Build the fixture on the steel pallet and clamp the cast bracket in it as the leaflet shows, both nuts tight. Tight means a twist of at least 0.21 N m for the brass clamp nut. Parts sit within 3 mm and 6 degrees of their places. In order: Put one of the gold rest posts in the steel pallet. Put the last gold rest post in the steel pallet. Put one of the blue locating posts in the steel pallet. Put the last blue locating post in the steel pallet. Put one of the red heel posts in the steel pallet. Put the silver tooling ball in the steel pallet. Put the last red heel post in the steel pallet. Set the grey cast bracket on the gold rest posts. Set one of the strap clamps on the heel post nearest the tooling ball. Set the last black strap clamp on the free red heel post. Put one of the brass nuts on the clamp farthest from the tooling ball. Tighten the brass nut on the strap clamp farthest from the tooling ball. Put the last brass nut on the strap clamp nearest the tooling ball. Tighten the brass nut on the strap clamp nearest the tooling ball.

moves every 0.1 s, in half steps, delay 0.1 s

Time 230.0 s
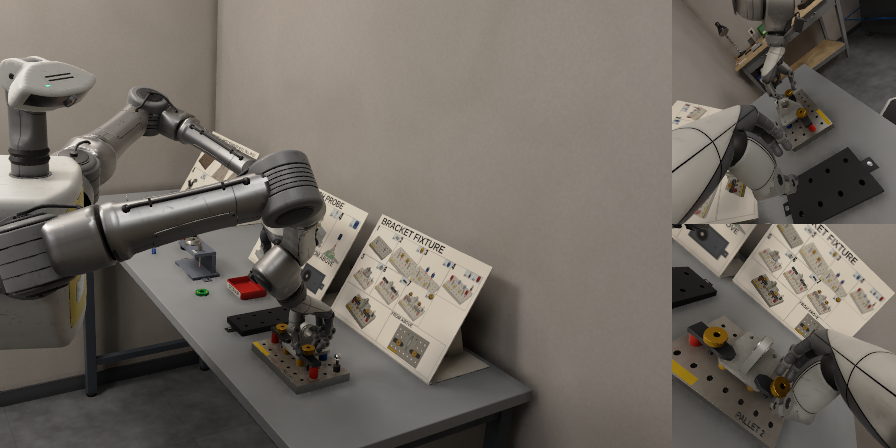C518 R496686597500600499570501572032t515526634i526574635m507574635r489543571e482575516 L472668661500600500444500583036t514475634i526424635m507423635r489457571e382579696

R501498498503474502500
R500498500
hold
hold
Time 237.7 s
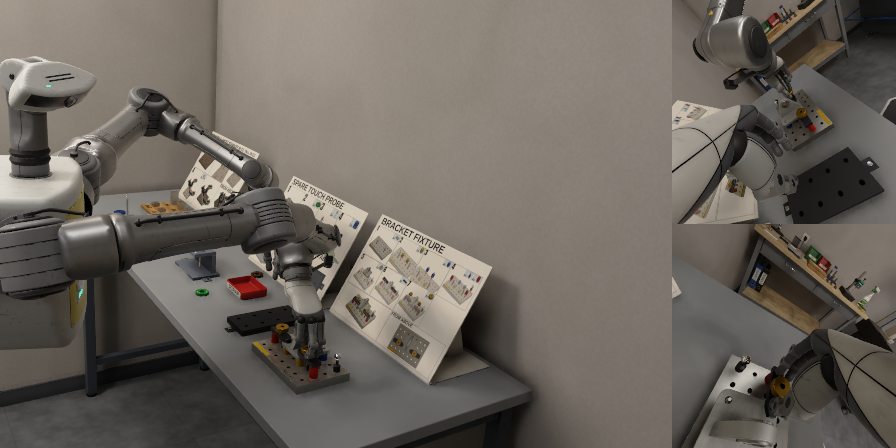C518 R496686597499600499551500414032t515526634i526575636m507575635r489543571e472596544 L472668661500600500444500583036t514475634i526424635m507423635r489457571e382579696

R498496499501392498500
R498496496501394498500
R498496496500394500500
R498496496502394501500
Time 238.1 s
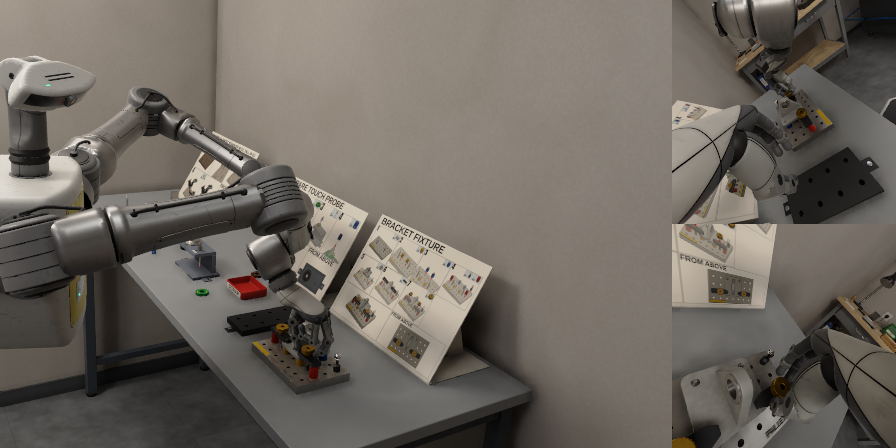C518 R496686597500600499597499475032t515526634i526575636m507575635r489543571e477584534 L472668661500600500444500583036t514475634i526424635m507423635r489457571e382579696

R499498497502394501500
R499498497502394501500
R499498497502392501500
R498498496502394501500e517486434
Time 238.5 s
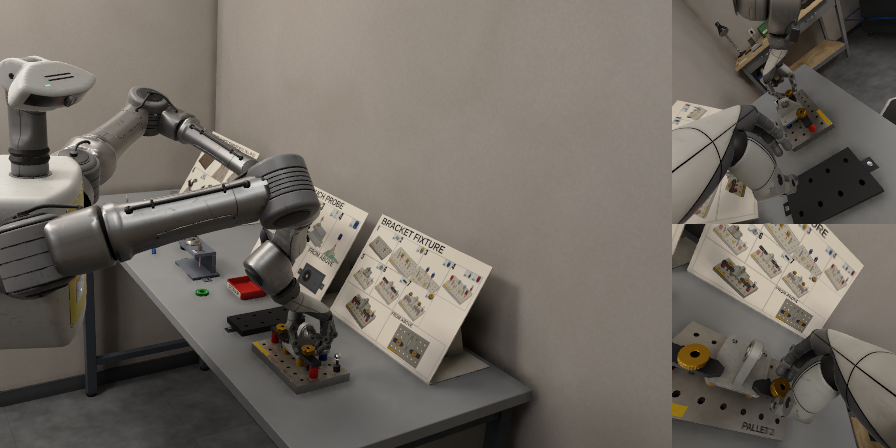C518 R496686597501600499591500542032t515526634i526575636m507575635r489543571e480578524 L472668661500600500444500583036t514475634i526424635m507423635r489457571e382579696

R498498496502408501500
R499498497502426504500
R501496498503454502500
R504494500
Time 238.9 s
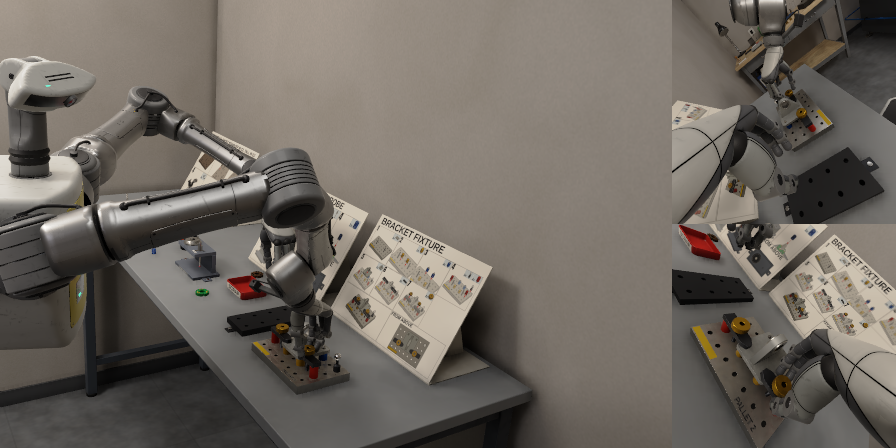C518 R496686597501600498549501587032t515526634i526575636m507575635r489543571e482574515 L472668661500600500444500583036t514475634i526424635m507423635r489457571e382579696

hold
hold
R498500496501502503500t500501500i500498500m500499500
Rt501504500i500494500m500495500
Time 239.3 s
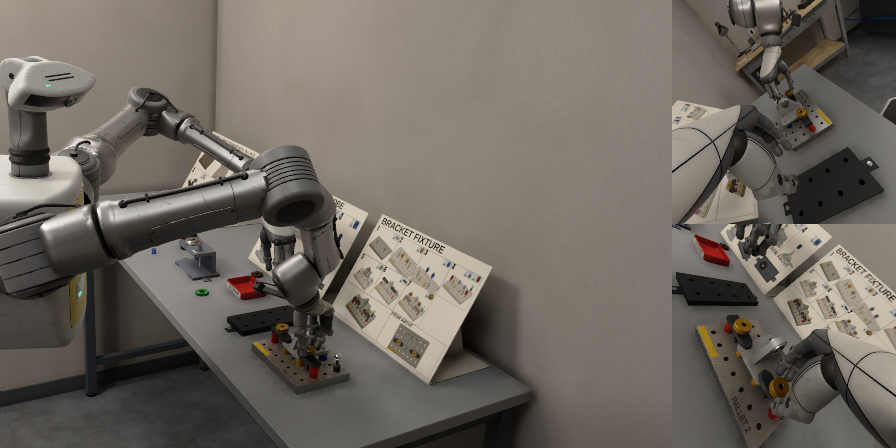C518 R496686597501600500547500588032t515527634i526575636m507575635r489543571e482573514 L472668661500600500444500583036t514475634i526424635m507423635r489457571e382579696

R497498498501502503500t501505500i500494500m500495500
R497498498502504501500t500499500i500494500m500495500
R497500498500514500500t500499500i500493500m500495500
R496500495500528500500i500499500m500495500
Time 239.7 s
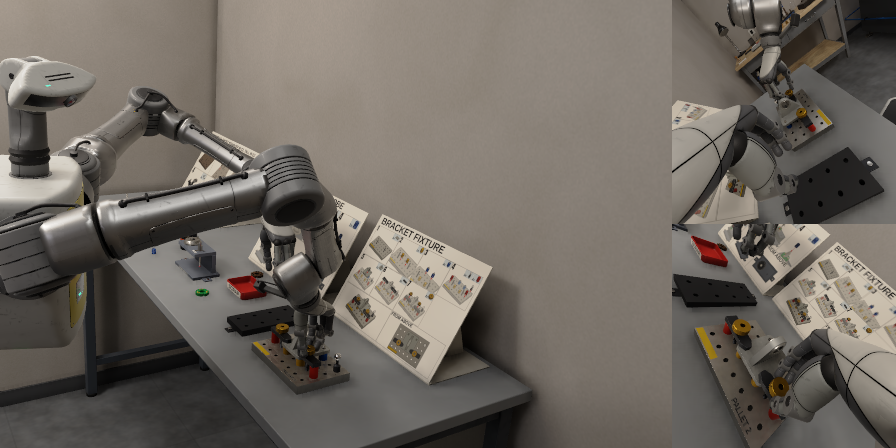C518 R496686597499600500549500587025t515527634i526569636m507569635r489543571e482573514 L472668661500600500444500583036t514475634i526424635m507423635r489457571e382579696

R496500495500560500500t500501500i500497499m500499500
R498500496500590500500t501508498i499494498m500497498e498524531
R498498496499606497500t501514497i498491497m499493497r500500497
R497498498499608497500t502518495i498489496m499491496
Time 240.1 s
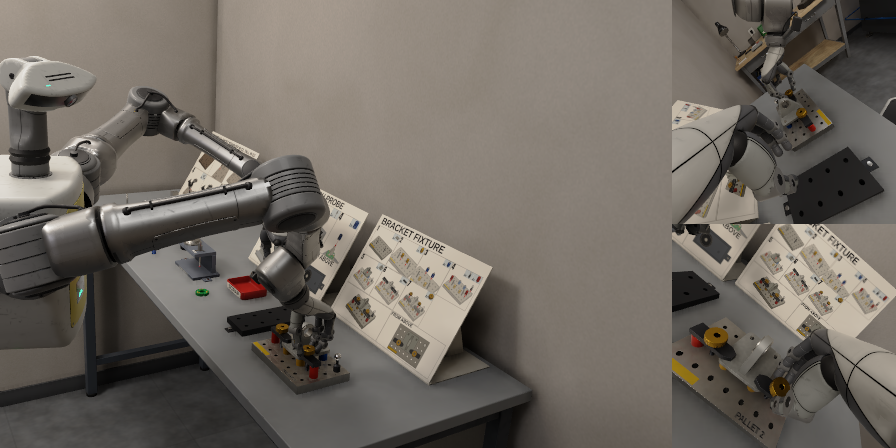C518 R496686597498600501588501547023t515528634i526567636m507568636r489543570e482578519 L472668661500600500444500583036t514475634i526424635m507423635r489457571e382579696

R497498498499608497500t501517496r500500497
R497498498498610499500t501517496i498490497r500500497
R497498498498610499500t501517496r500500497
R497498498498608499500t501517495r500500497
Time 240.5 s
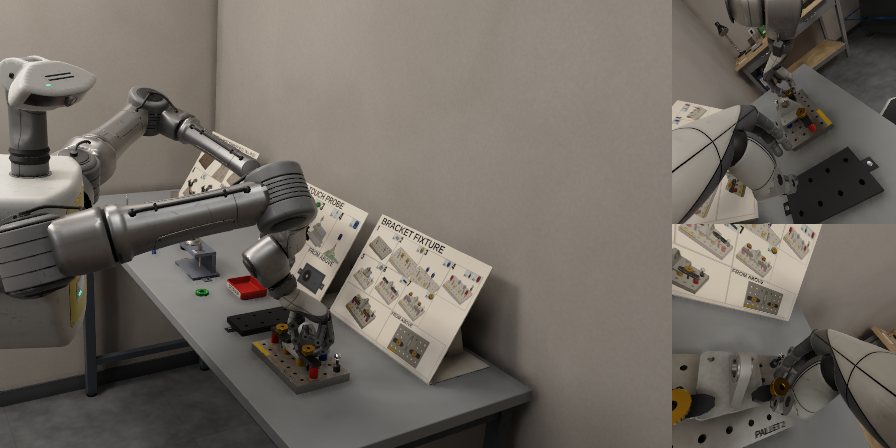C518 R496686597500600502596501471022t515529634i526566636m506567635r489543566e477585533 L472668661500600500444500583036t514475634i526424635m507423635r489457571e382579696

R497498498498608499500t501517495r500501497
R497498498498608499500t501517496r500501497
R496498500500610500500t501516496r500501497
R496498500500608500500t500516496r500501498
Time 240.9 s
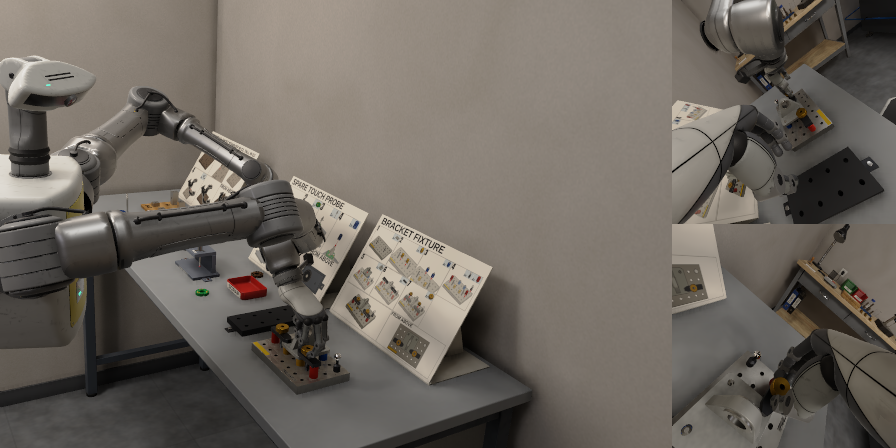C518 R496686597501600501557500418022t515529634i526567636m506568635r489544563e474594541 L472668661500600500444500583036t514475634i526424635m507423635r489457571e382579696

R498498499500608500500t500516496i498489497
R497498501500608500500t500516496r500502499
R497498501500610500500t500516496
R498498499500608500500t500515496i498488496
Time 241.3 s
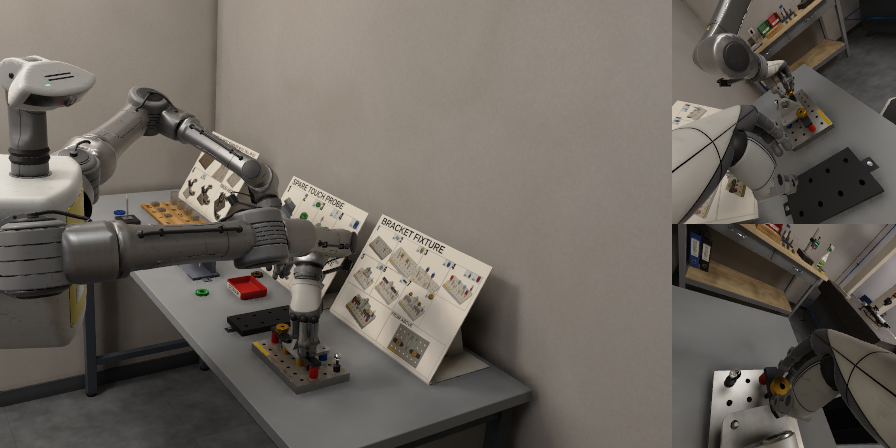C518 R496686597501600500482500402022t515530634i526568636m506569636r489546561e469608548 L472668661500600500444500583036t514475634i526424635m507423635r489457571e382579696

R497500498500598500500t499514496m500490496
R497500498501588498500t499513496i498487496e472550516
R498500496502588497500t499513496
R499500497504598498500t499513496e552502433
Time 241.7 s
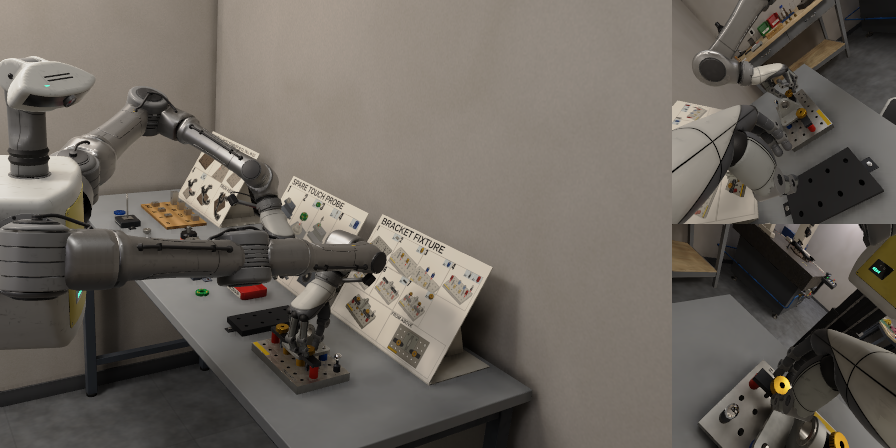C518 R496687597501600498419500441021t515531634i527568636m506569636r489547560e464621552 L471668661500600500444500583036t514475634i526424635m507423635r489457571e382579696

R499500497503606499500t499513496e574478400
R499500495502608501500t499513496i497486495
R498500496503610502500t499513496
R499498497504610500500t499514496i497488496m500491497
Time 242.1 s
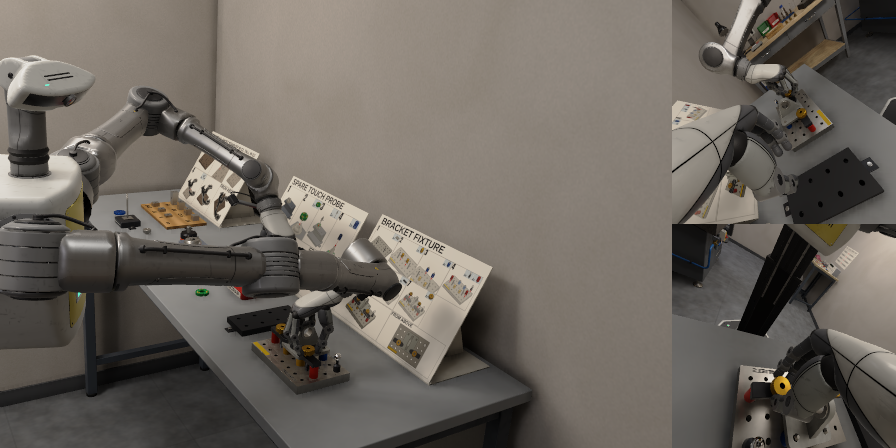C518 R496687597500600497401501513021t515530634i527567636m506568635r489547560e480616529 L471668661500600500444500583036t514475634i526424635m507423635r489457571e382579696

R502498497505610499500t499515496
R502498497504610500500t499516496m500493498
R502498497504610500500t499516496
R502500497503610499500t499516496
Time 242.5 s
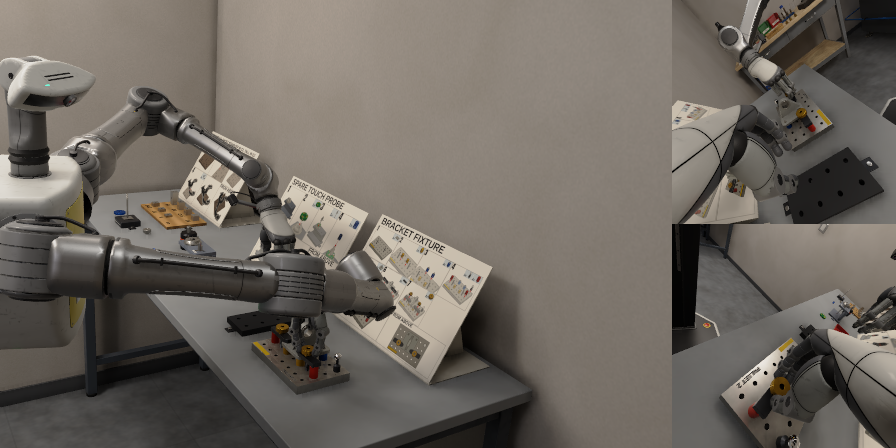C518 R496687597500600498431501572022t515529634i526567636m507568635r489547560e487613508 L471668661500600500444500583036t514475634i526424635m507423635r489457571e382579696

R500498496503602499500t499516495
R500498496504586500500t499516495
R499500497503560499500t499515496m500491496
R499498497503530499500t499516496m500492497
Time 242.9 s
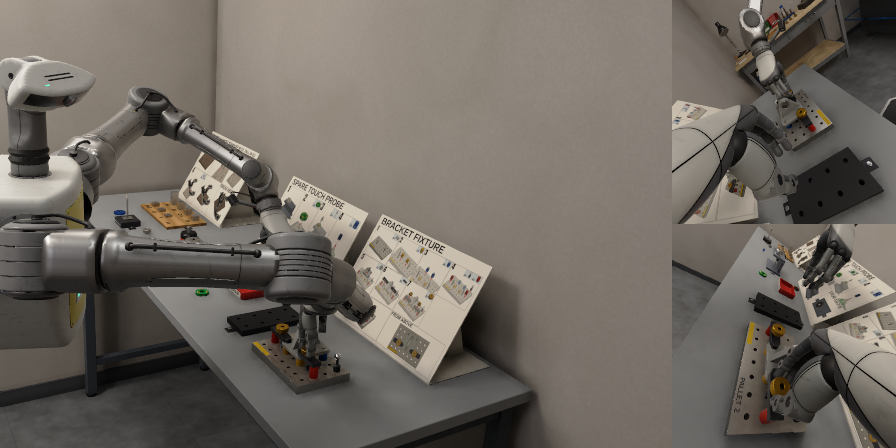C518 R496687597499600500490500600022t515529634i526567636m507568636r489547560e489601496 L472668661500600500444500583036t514475634i526424635m507423635r489457571e382579696

Rt499516496
R499498495500502500500t498514497i498491497m499494498
Rt498512497m500495498
Rt498513497i498490497m500493498
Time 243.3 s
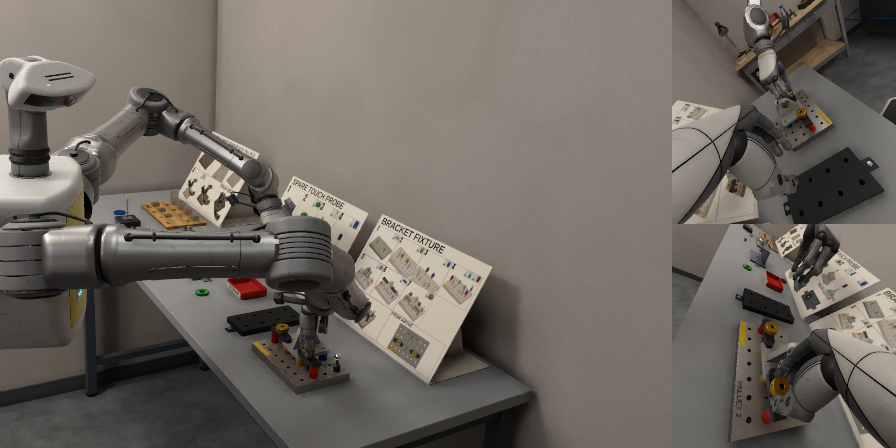C518 R496687597499600500499500600022t515529634i526567636m507568636r489547560e489595497 L472668661500600500444500583036t514475634i526424635m507423635r489457571e382579696

R498498496t498514496m500493497
Rt498514496
Rt498514496
Rt498514496
Rt498509498i499493498m500495498
R499498497t500502500i500498500m500499500
R500498496500496500500t500499500i500501500m500501500
R500498496500488500500
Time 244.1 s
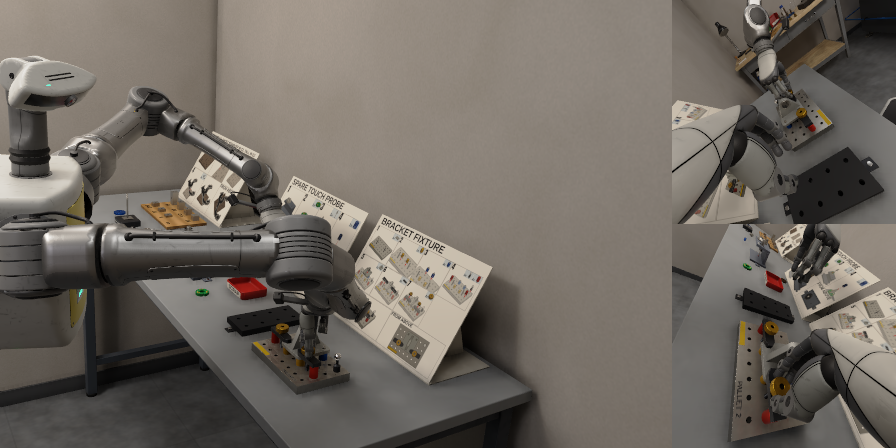C518 R496686597499600500497500600024t515528634i527568636m507569636r489547560e489595497 L471668661500600500444500583036t514475634i526424635m507423635r489457571e382579696

R499500497500470500500t500499500i499501500m500501500
R499500497500434500500t500499500m500501500
R498500496500402500500t499496500i500503500m500504500
R498500496500388500500i500503499m500504500
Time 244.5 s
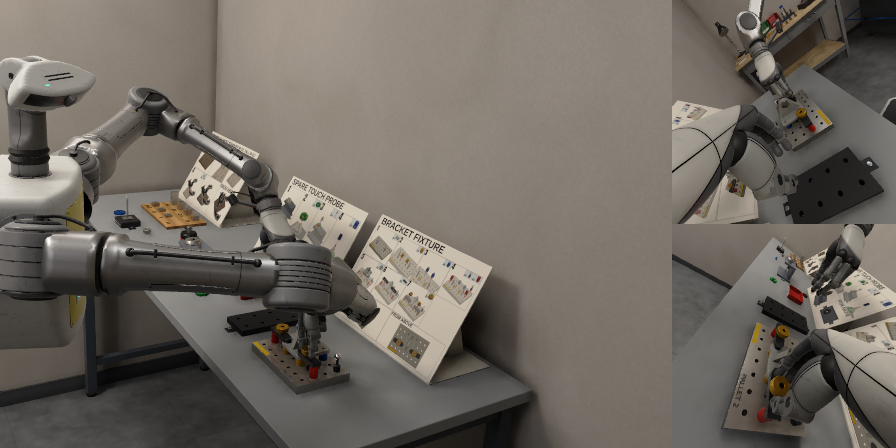C518 R496686597500600500456500590029t515527634i526572637m507571636r489547560e489609497 L472668661500600500444500583036t514475634i526424635m507423635r489457571e382579696

R496500500499384502500t500499500i500502499m500504500
R496496502499384502500m500501500
R495496501498386499500t500502500
R497498498498386499500i500502500m500500499r500498505
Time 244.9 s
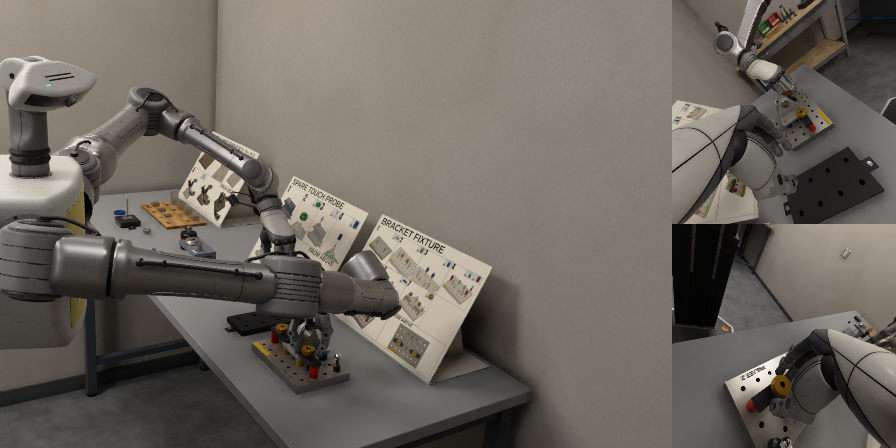C518 R496687597500600501404499529032t514526634i526574636m507575636r489547560e483616520 L472668661500600500444500583036t514475634i526424635m507423635r489457571e382579696

R497498498497386498500i500501500r500497507
R495496497497386498500r500497507
R494492499497386498500r500499506e408522627
R492492498498386496500e438496584
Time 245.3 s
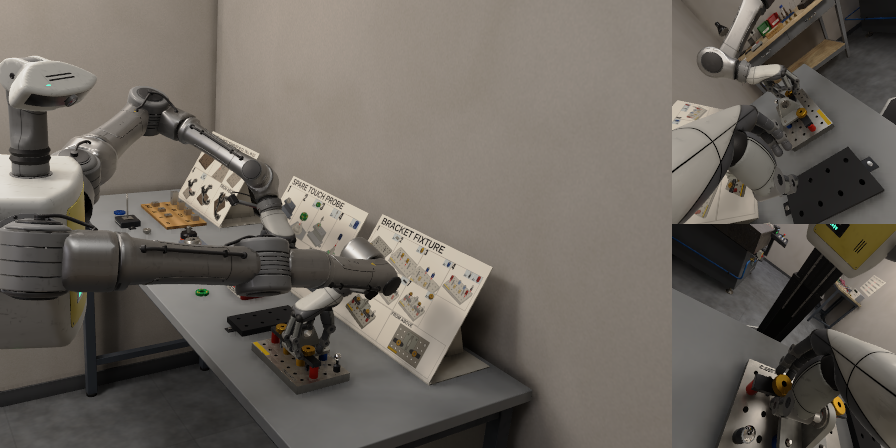C518 R496688597498600500411499454032t515527634i526575636m507575635r489543569e468620547 L472668661500600500444500583036t514475634i526424635m507423635r489457571e382579696

R497488498499376495500e468456551
R494492494498378496500r500500501e496434519
R497496489497386498500e511438493
R497496494500386500500e522450478
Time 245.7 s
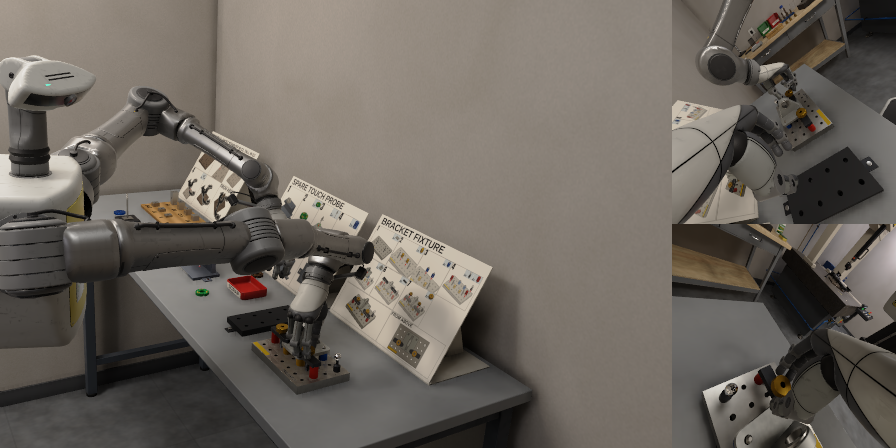C518 R496687597500600500468500405032t515527634i526575636m507575635r489543571e466611552 L471668661500600500444500583036t514475634i526424635m507423635r489457571e382579696

R498494499501386498500e526454471
R499494502501386498500
R497494501501386498500
R497494498501386498500
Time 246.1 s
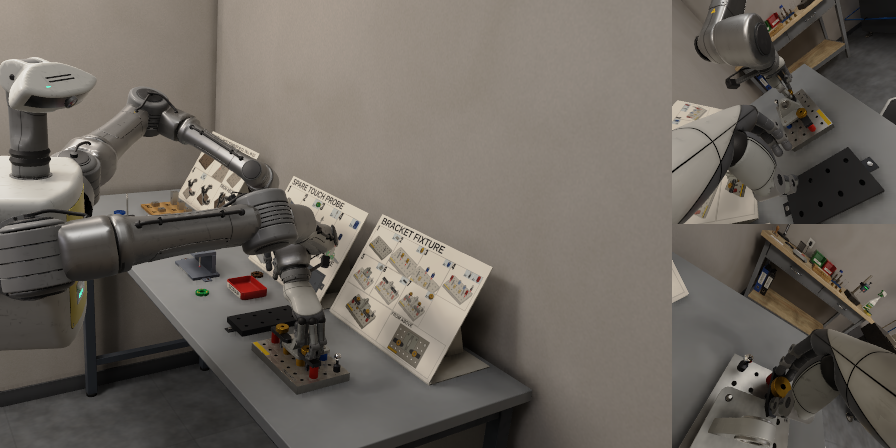C518 R496687597500600500547500412032t515526634i526575636m507575635r489543571e472599545 L472668661500600500444500583036t514475634i526424635m507423635r489457571e382579696

R497496498501388498500
R499498497500388500500
R499496497500388500500
R499496497502388501500
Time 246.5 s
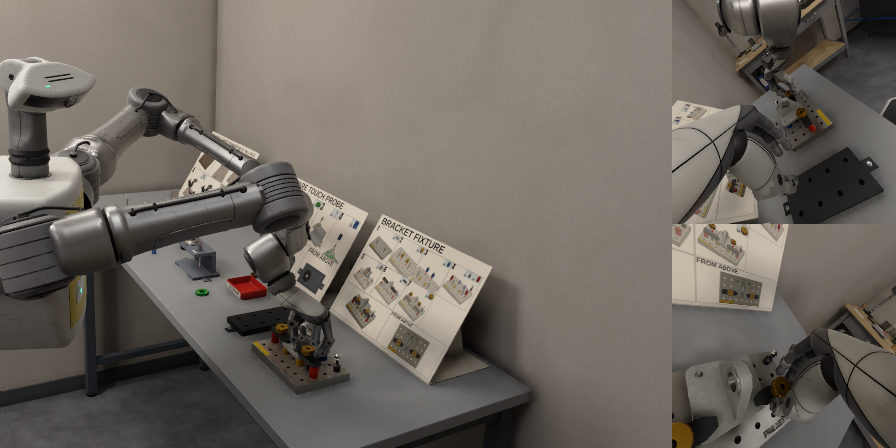C518 R496687597500600500599500485032t515526634i526575636m507575635r489543571e477582533 L472668661500600500444500583036t514475634i526424635m507423635r489457571e382579696

R498496499502394501500
R499498497502410501500
R499498497502432501500
R499498497503464502500
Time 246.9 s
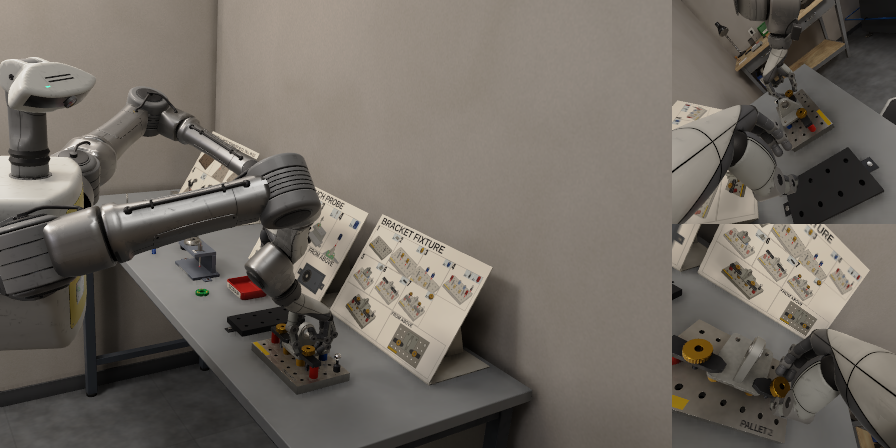C518 R496687597500600499587500549032t515526634i526575636m507575635r489543571e481577520 L472668661500600500444500583036t514475634i526424635m507423635r489457571e382579696

hold
hold
hold
hold
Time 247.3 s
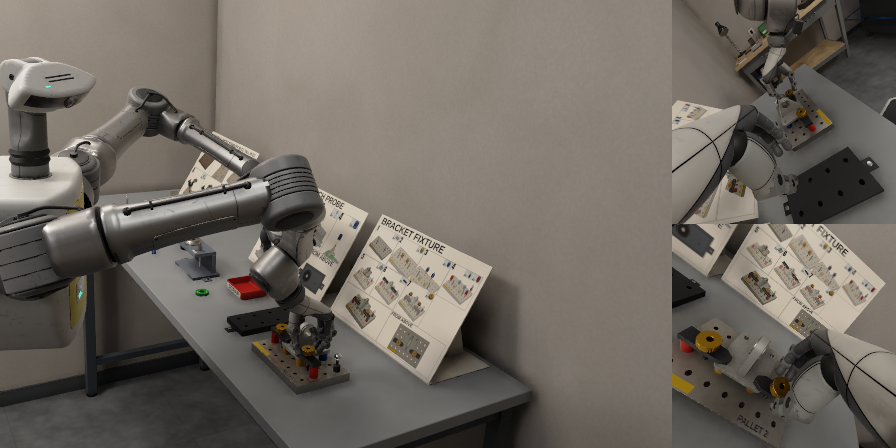C518 R496687597499600501585500553032t515526634i526575636m507575635r489543571e482577518 L471668661500600500444500583036t514475634i526424635m507423635r489457571e382579696

hold
R498498496500500500500e494490515
R497498498e486478529
Ri500498500e481474537
R498498499t501504500i500495500m500496500
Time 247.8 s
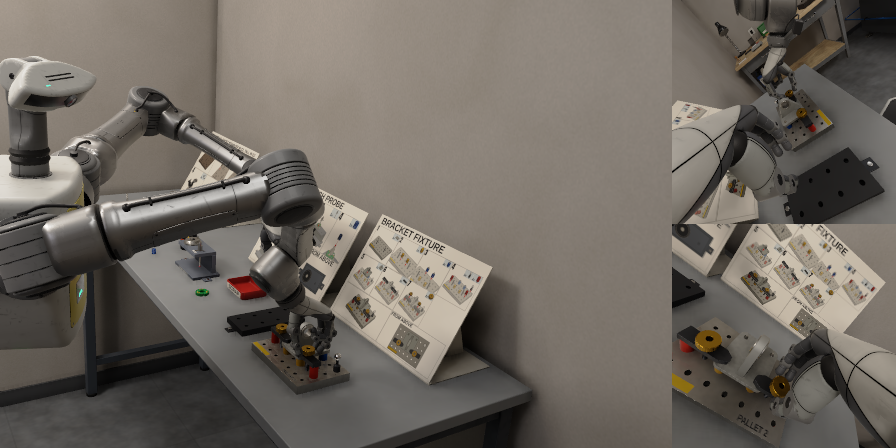C518 R496687597499600501585500553032t515526634i526575636m507575635r489543571e479573522 L472668661500600500444500583036t514475634i526424635m507423635r489457571e382579696

R499496497498502499500t501505500i500494500m500495500
Ri500494500e503510499
R499498497501502498500t500499500i499494500m500495500
R499498497501510498500i499498500m500495500
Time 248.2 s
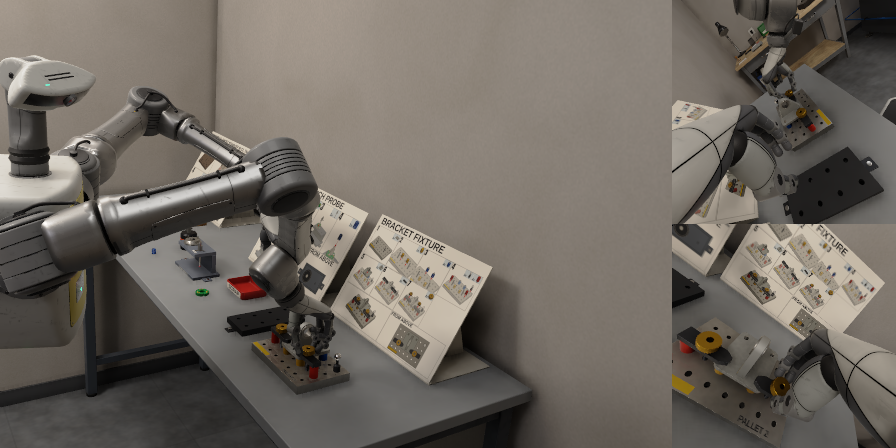C518 R496686597500600500585500552025t515529634i526569636m507571635r489543571e479573523 L471668661500600500444500583036t514475634i526424635m507423635r489457571e382579696

R499498497500522500500t500502500i499497499m500499500
R498498496500552500500t501510498i499495498m500499499r500500499
R498498496500584500500t502515497i499493498m500497498r500500497
R497498498498606499500t502517495i499491497m500494497
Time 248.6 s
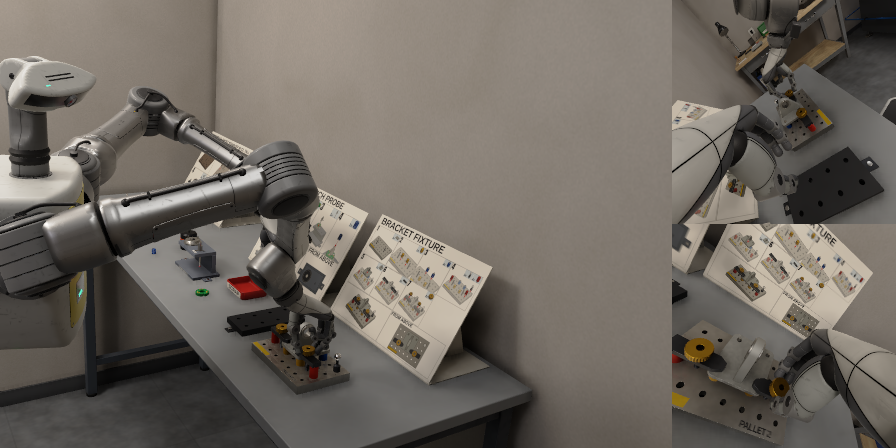C518 R496686597500600500593500536024t515528635i526568636m507569636r489543571e478574526 L472668661500600500444500583036t514475634i526424635m507423635r489457571e382579696

R498498499498614499500t501516496r500500497
R498498499498614499500t501516496i498490497r500500497
R498498499500614500500t501516496m499494498r500500497
R498498499500614500500t501516496r500500497
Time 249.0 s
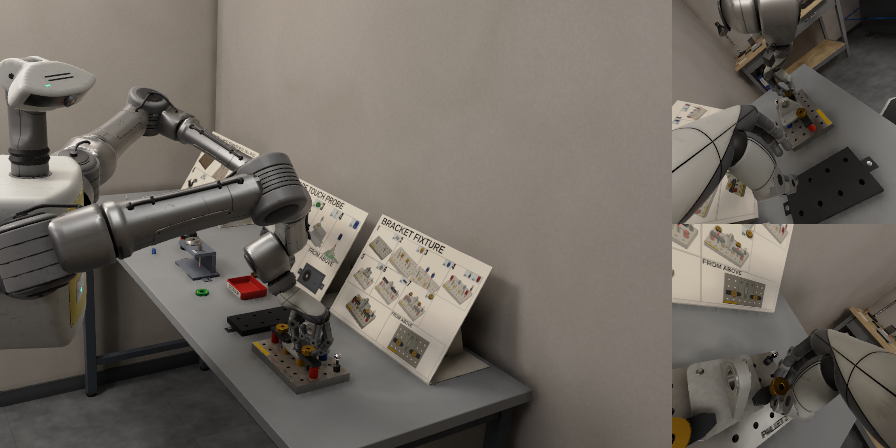C518 R496687597500600500592500460022t515529634i526567636m507568635r489543567e474583538 L471668661500600500444500583036t514475634i526424635m507423635r489457571e382579696

R498498499500614500500t501516496r500501497
R498498499498614499500t501516496r500501497
R498498499498614499500t501516496
R498500499500614500500t501515496r500501498
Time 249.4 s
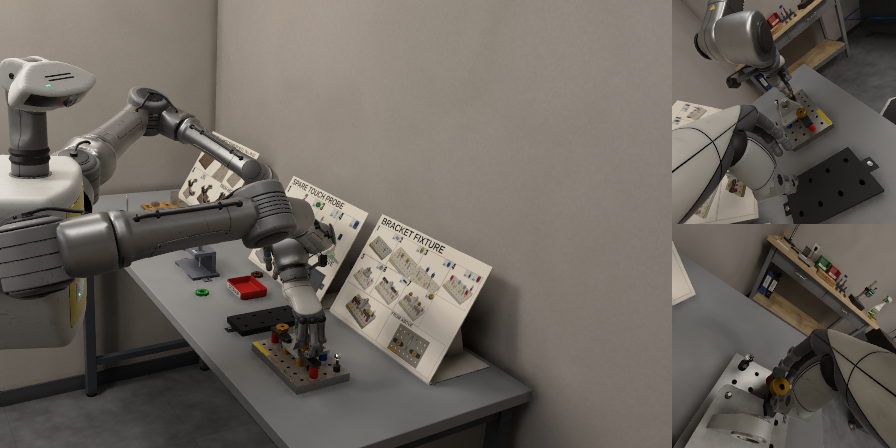C518 R496687597500600500533500406022t515530634i526568636m506569635r489544563e470598547 L472668661500600500444500583036t514475634i526424635m507423635r489457571e382579696

R498500499501614498500t501515496
R499500497501612498500t501514496r500501499
R498500496501612498500t500514496r500502499
R498500496501614498500t500513497i498488497m500492497e480562502
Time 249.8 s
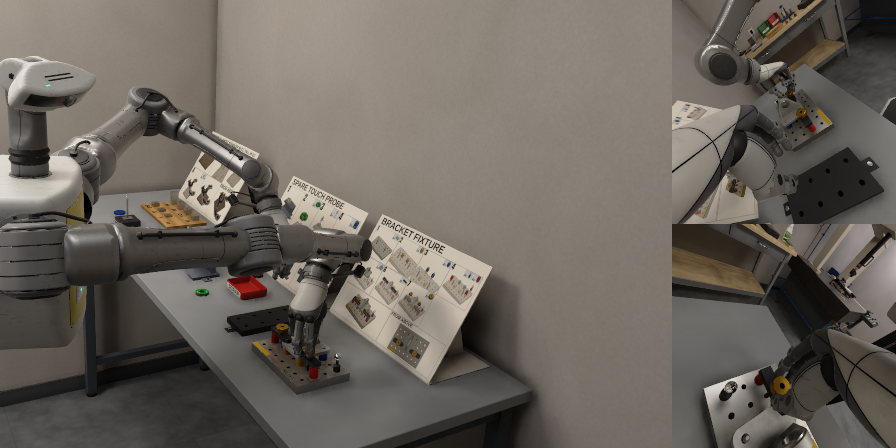C518 R496687597500600499454499411022t515531634i526569636m506570635r489545561e465615552 L472668661500600500444500583036t514475634i526424635m507423635r489457571e382579696

R498502496501614498500t500512497
R499502495503614499500t500512497e581488396 Le507502500
R497502494504614498500t500511497i498487496
R497498494503622499500t499510497
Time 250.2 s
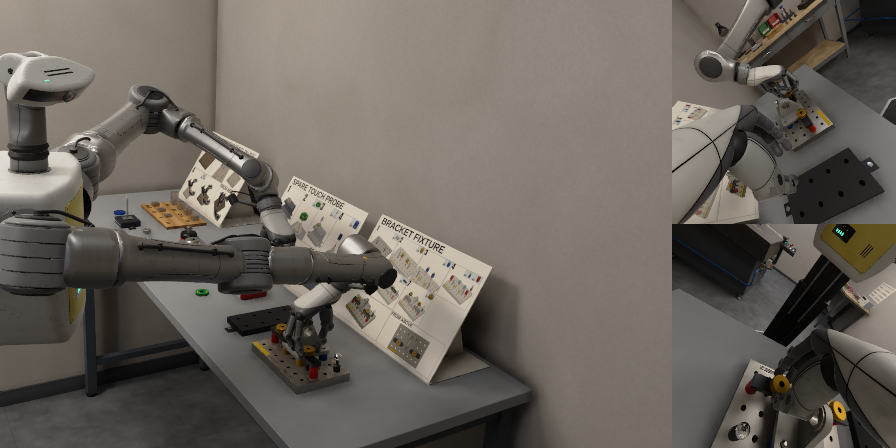C518 R496687597501600498402500478021t515532634i527569637m506569635r489547560e475619537 L471668661500600500444500583036t514475634i526424635m507423635r489457571e383579696

R500496496504622500500t500513496
R499498497504616500500t500514497m500494498
R498498496504614500500t500514497
R500498496504616500500t500514497
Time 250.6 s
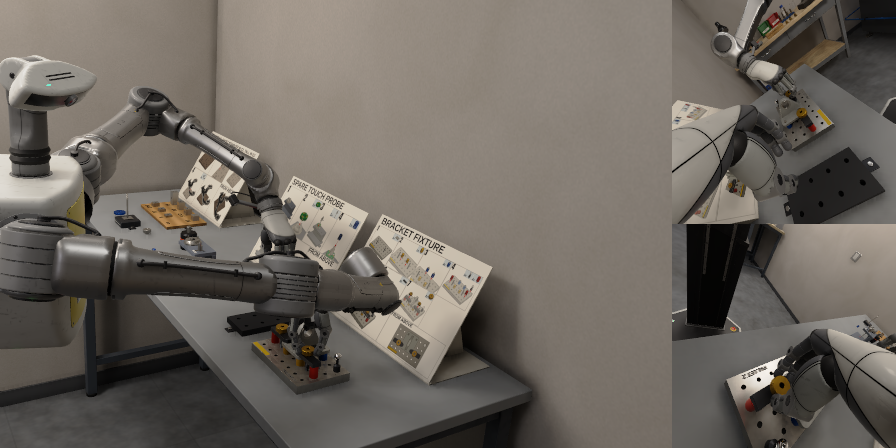C518 R496687597501600498419502559022t515530634i527568636m507568635r489547560e486616507 L472668661500600500444500583036t514475634i526424635m507423635r489457571e382579696

R500498496505616499500t500515496i497490497
R500496496505602499500t500515496e511434444
R503498499504584500500t500514496
R504498500502554501500t500513497i498492498m499490496
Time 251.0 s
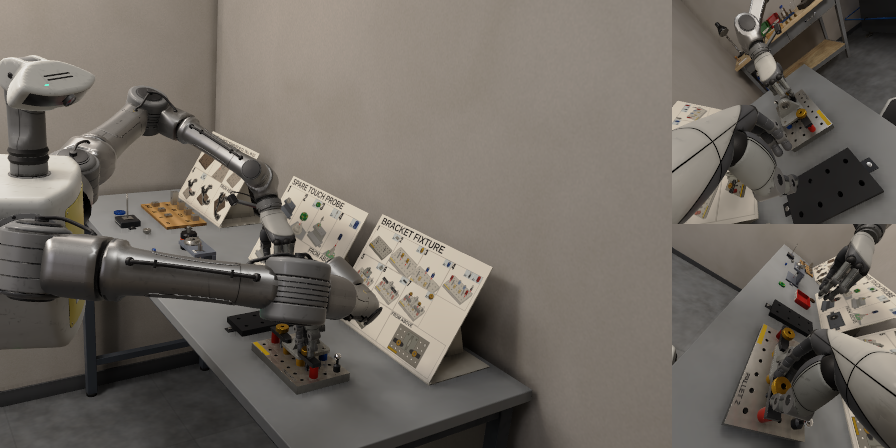C518 R495687597500600499481501598021t515531634i526566636m507571636r489547560e489603495 L471667661500600500444500583036t514475634i526424635m507423635r489457571e382580696

R507496500503526499500t500513496
Rt500514496i499495498
Rt500515496
R499498497500500500500t500515496
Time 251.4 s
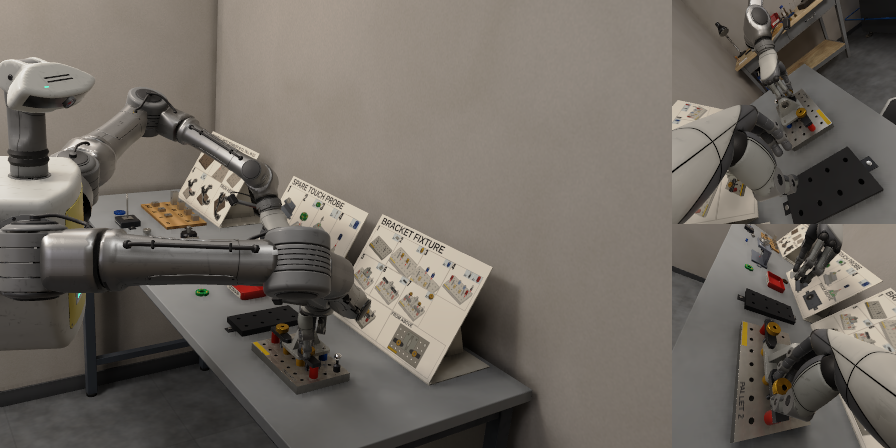C518 R495687597499600500498500600021t515530634i526564635m507570636r489547560e489598495 L471668661500600500444500583036t514475634i526424635m507423635r489457571e382580696

Rt500514496
Rt500514496
Rt500514496
Rt500514496
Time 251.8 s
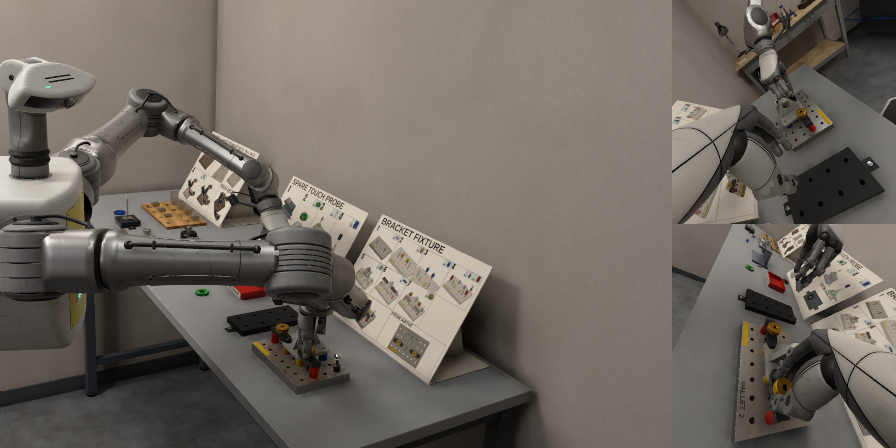C518 R495687597499600500497500600020t515531634i526564635m507570636r489547560e489598495 L472668661500600500444500583036t514475634i526424635m507423635r489457571e382580696

R498498496500500500500t500514496
Rt500514496
Rt500514496
Rt500514496
R501498498501500498500t500508498i499498499m500494498
R505496499501496498500t500501500i500499500m500499500
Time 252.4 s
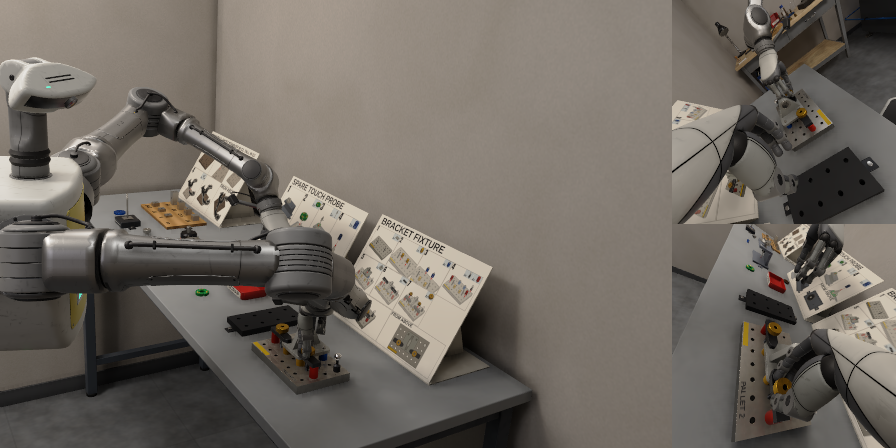C518 R495687597498600500497500600020t515531634i526564635m507570636r489547560e489598495 L472668661500600500444500583036t514475634i526424635m507423635r489457571e382580696

R508496498501492498500t500499500i500501500m500501500
R506498497501482498500
R505498499501462498500i500501500m500501500
R504500498500430500500t500500499m500501500
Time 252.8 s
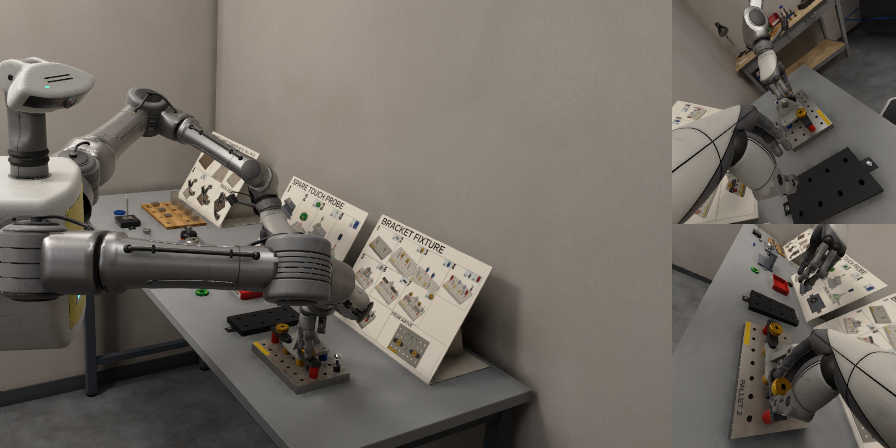C518 R496687597500600500490500600024t515528634i527567635m507571636r489547560e489602494 L471668661500600500444500583036t514475634i526424635m507423635r489457571e382580696

R501498498500402500500t500497500i499503500m500504500
R497500498500388500500i499501499m500506500
R496500500500392500500t500498500i499499498
R496496500499410502500i499498498m500501500
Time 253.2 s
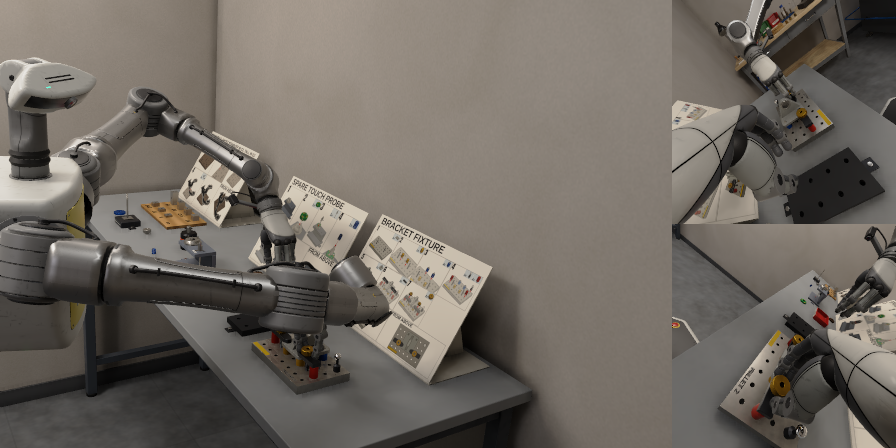C518 R496687597500600500427500569031t515526634i527572636m507576636r489547560e486617507 L472668661500600500444500583036t514475634i526424635m507423635r489457571e382580696

R496494500499434502500t500501500i499498499m500499500
R497496498498466499500
hold
R499498495i500498500
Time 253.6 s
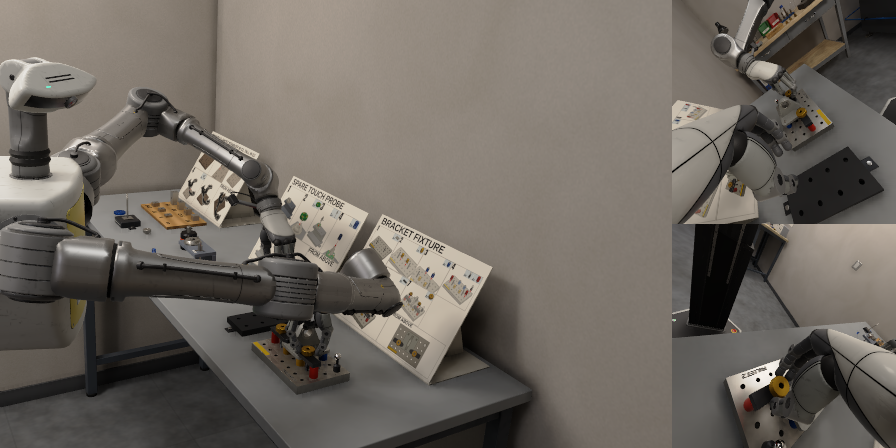C518 R496687598499600501407499536030t515527634i526570634m507576636r489547560e484618518 L472668661500600500444500583036t514475634i526424635m507423635r489457571e382579696

hold
Rt500502501i500503501m500496500r500496511
Rt501505501m500494500
Rt501505500m500494500r500498509
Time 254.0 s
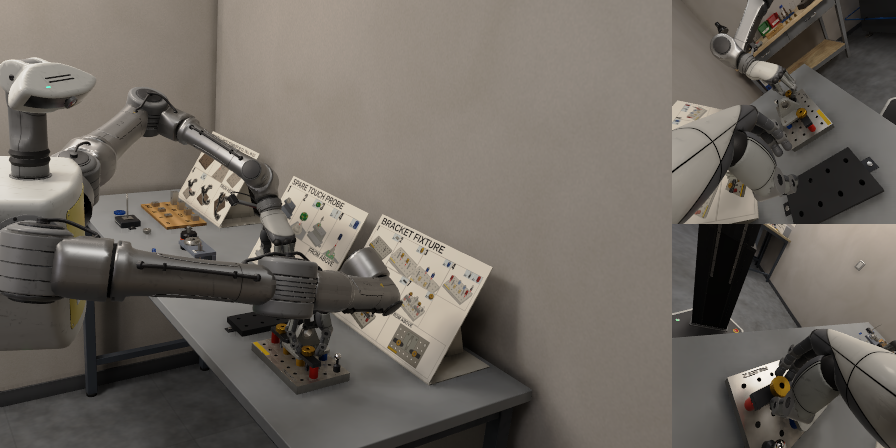C518 R496687597500600500407500536029t515527634i526571635m507575636r489545563e484618518 L472668661500600500444500583036t514475634i526424635m507423635r489457571e382579696

Rt501507499m500494499
Ri499497499m500497498
Rt502518495i499491498m500492496r500500498
Rt503530489i498486496m499486494r500500497
Rt504534486i498486495m499484493r500500497
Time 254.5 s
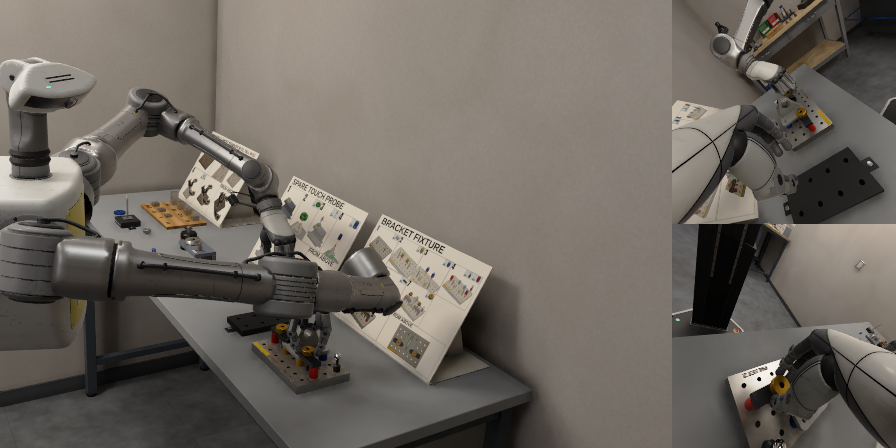C518 R496687597500600500407500536023t515531635i525571635m507570635r489543571e484618518 L472668661500600500444500583036t514475634i526424635m507423635r489457571e382579696

R495496497500502500500t504533487i498486496r500500497
R495496497500510500500t503532487r500500497
R495496497500520500500t503532487r500500497
R496498495502534501500t503533487r500500497
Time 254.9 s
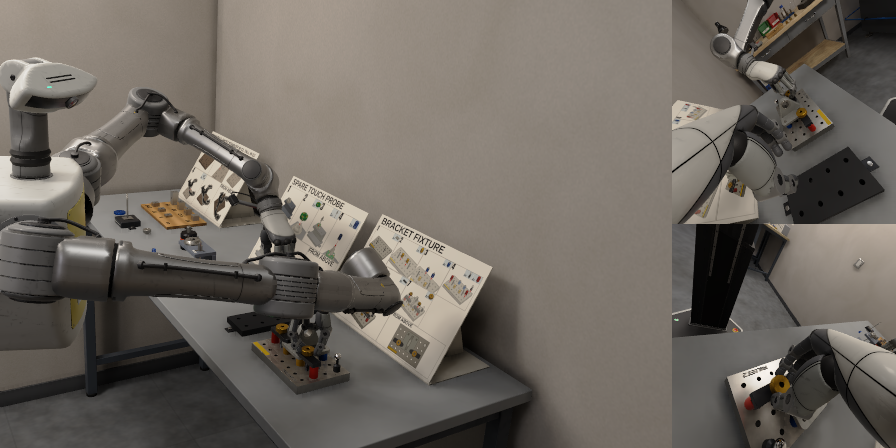C518 R496687597500600499409500540021t516532634i526570635m506568635r489543566e484617516 L472668661500600500444500583036t514475634i526424635m507423635r489457571e382579696

R496498495502544501500t503532487r500501497
R496496495500552500500t503533486r500501497
R497498498500554500500t503533487r500501497
R497498498503552499500t503532487r500501498
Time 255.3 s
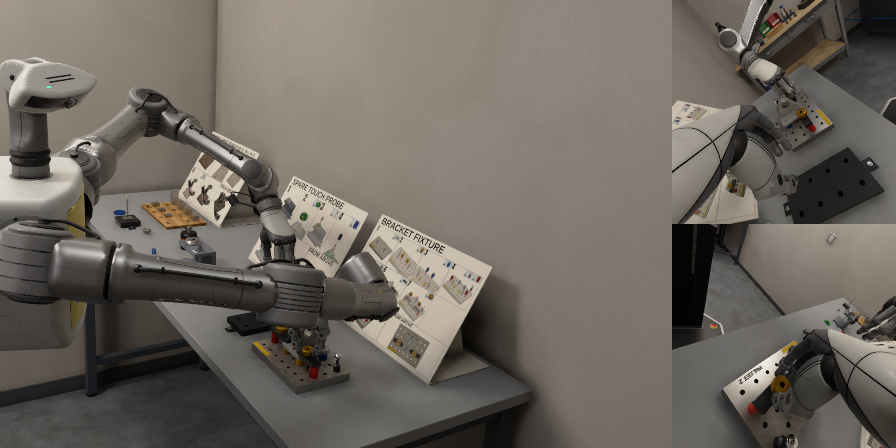C518 R496687597500600499422500563020t516532634i526569635m507569635r489544563e486617508 L472668661500600500444500583036t514475634i526424635m507423635r489457571e382579696

R498498499503548499500t503532487
R498498499502542501500t503532487r500502499
R498496499502534501500t503532487
R497498501502522501500t503532487
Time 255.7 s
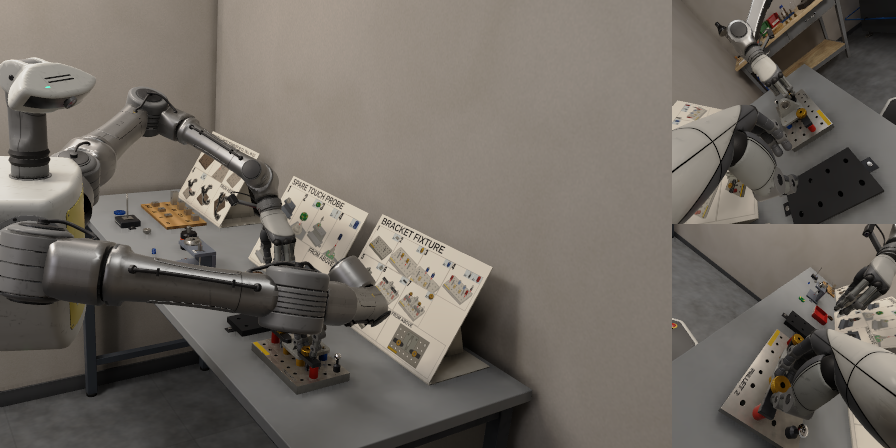C518 R496687597500600500450500586020t516532634i526568635m507569635r489546560e488614497 L471668661500600500444500583036t514475634i526424635m507423635r489457571e382580696

R498498499500512500500t503533487
R498496499501508498500t503533487m499485494
R498498499501508498500t503533487
R498498499500508500500t503533487
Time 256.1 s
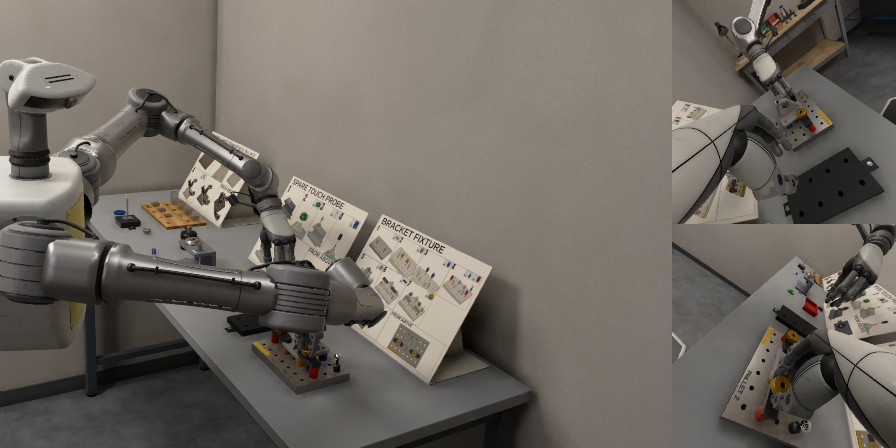C518 R496687597500600500457500590020t515532634i526568635m507569635r489547560e488612496 L472668661500600500444500583036t514475634i526424635m507423635r489457571e382580696

R500498500500508500500t503533487
R499498502500508500500t503533487
Rt503533487
R500498500500506500500t503533487
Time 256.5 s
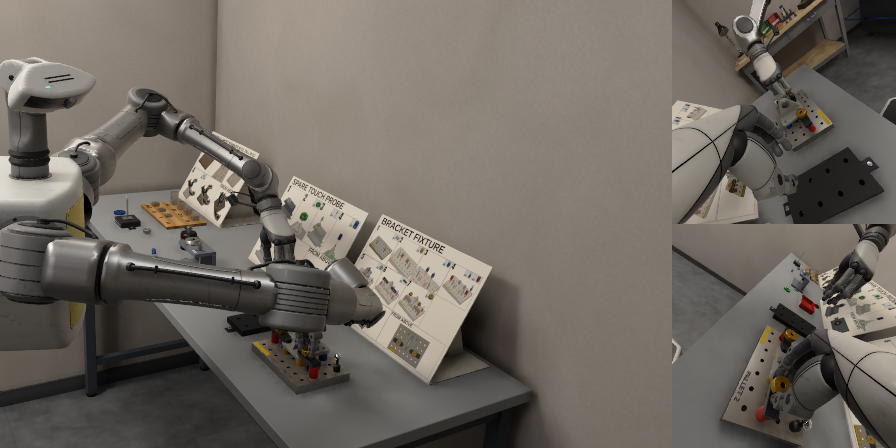C518 R496687597500600500460500592021t515532634i526568635m507570635r489547560e488612495 L472668661500600500444500583036t514475634i526424635m507423635r489457571e382580696

R500498500500506500500t503533487
R500498500500506500500t503533487
Rt503533487
Rt503533487
